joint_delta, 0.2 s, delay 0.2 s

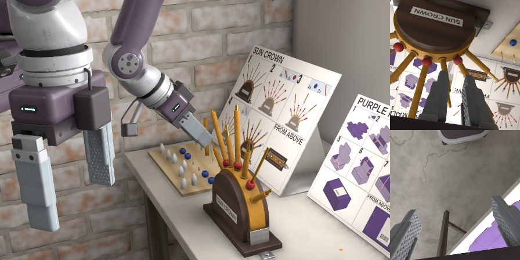R joints -17 20 19 126 0 16 17, 334 -106 1074, 0 0 -100, 0 100 0, 94. L joints 40 29 66 109 5 -64 4, 274 387 952, 44 46 -77, -73 68 -1, 21. Torso joints 873. Base. Camera 653 -516 1317, -37 86 -34, 92 38 -5

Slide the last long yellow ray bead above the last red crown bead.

R500500500500499500501500 L720565484417416534443500 B500500500
